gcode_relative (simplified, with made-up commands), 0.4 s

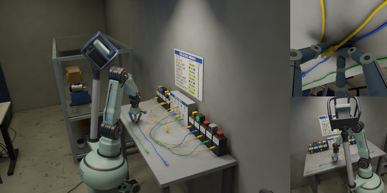R 256 260 18, 3 25 -97, -99 -13 -7, 23, tips 0 -34 147, 11 7 148, -6 10 147. Base. Camera -453 -1409 937, 41 84 -37, 88 -46 -7

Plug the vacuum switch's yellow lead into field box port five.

G91 G1 X0.2 Y-1.3 Z-7.6 A-0.1 B0.0 C-0.5 S17.1
M100 (index) -15.8 -11.1 -6.9
M100 (middle) -2.8 -4.8 -0.9
